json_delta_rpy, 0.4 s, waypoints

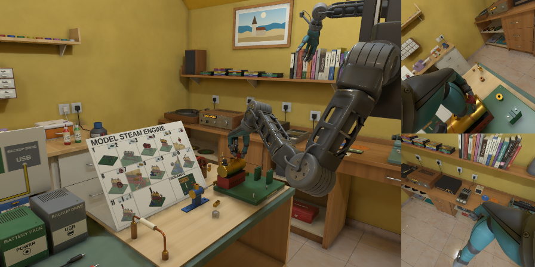R 492 -417 559, 36 33 -87, 4 -94 -34, 96, tips 15 -12 123, 21 106 124, 4 106 125, -13 107 122. L 489 156 143, 0 1 -100, -98 18 0, 16, tips 18 -28 124, 24 -60 126, 5 -58 125, -10 -41 58. Base. Camera -122 1103 503, 64 -73 -24, -75 -66 1

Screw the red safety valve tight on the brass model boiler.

{"right": {"position": {"x": -0.1, "y": 0.0, "z": 0.0}}, "left": {"position": {"x": -0.1, "y": 0.0, "z": -0.9}, "rotation": {"roll": -0.3, "pitch": 0.2, "yaw": -4.8}, "grip": 0.01, "thumb": {"thumb_x": -4.4, "thumb_y": -17.2, "thumb_z": -5.1}, "index": {"index_x": -2.0, "index_y": 11.0, "index_z": -4.1}, "middle": {"middle_x": 0.1, "middle_y": 5.2, "middle_z": -2.2}, "ring": {"ring_x": 0.0, "ring_y": -0.9, "ring_z": -1.8}}, "base": {"forward": -0.1, "left": 0.0, "turn_left": 0.0}}
